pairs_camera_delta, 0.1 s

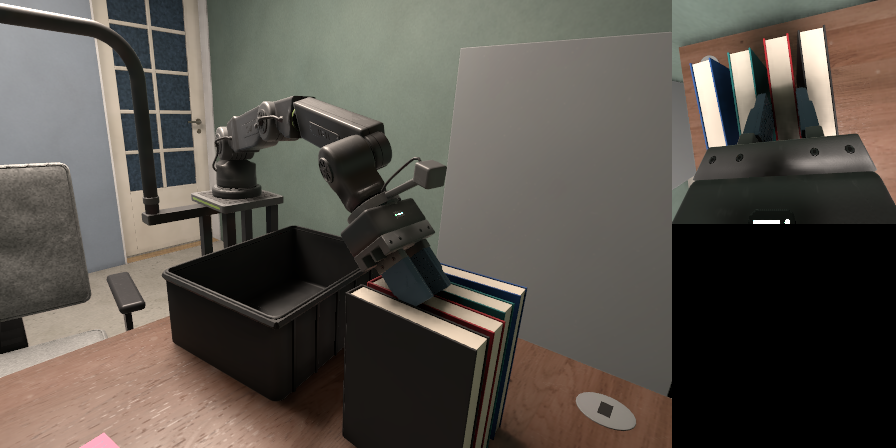R 101 75 445, 49 83 -25, -68 19 -71, 31. Camera 425, 3 -96 -29

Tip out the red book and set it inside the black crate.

position x=-8 y=-8 z=+10 rotation rx=-2.9 ry=+0.6 rz=-2.2 grip=-10
